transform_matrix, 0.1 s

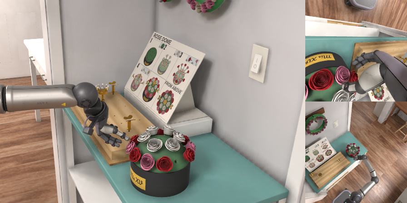R 441 -523 978, 75 -32 -58, -15 77 -62, 47, tips 13 9 104, 20 68 105, 5 69 105, -9 35 50. Base. Camera 90 -1396 1503, 42 82 -39, 89 -45 3
matrix: -0.644 -0.153 0.750 0.441 -0.552 0.771 -0.317 -0.523 -0.530 -0.618 -0.581 0.978; gripper: 0.047; thumb: 0.013 0.009 0.104; index: 0.020 0.068 0.105; middle: 0.005 0.069 0.105; ring: -0.009 0.035 0.050
base: 0.000 0.000 0.000

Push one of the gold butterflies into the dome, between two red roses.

matrix: -0.721 -0.049 0.692 0.430 -0.334 0.898 -0.285 -0.500 -0.607 -0.437 -0.664 0.998; index: 0.020 0.069 0.105; ring: -0.008 0.034 0.054
